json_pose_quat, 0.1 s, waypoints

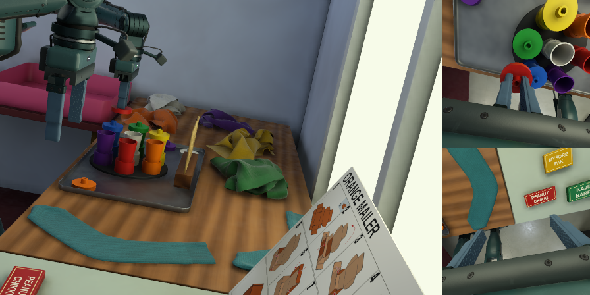R 378 -381 1033, 0 0 -100, 0 -100 0, 110. L 353 285 925, 0 0 -100, 1 -100 0, 14. Base. Camera 610 -1281 1292, 2 96 -27, 98 4 18
{"right": {"position": [0.378, -0.381, 1.033], "rotation": [0.000, 1.000, 0.000, 0.000], "gripper": 0.110}, "left": {"position": [0.353, 0.285, 0.925], "rotation": [0.001, -1.000, -0.007, 0.002], "gripper": 0.014}, "base": [0.000, 0.000, 0.000]}

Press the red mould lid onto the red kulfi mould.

{"right": {"position": [0.379, -0.381, 1.033]}, "left": {"position": [0.369, 0.237, 0.933], "rotation": [0.005, -1.000, -0.007, 0.000], "gripper": 0.001}}
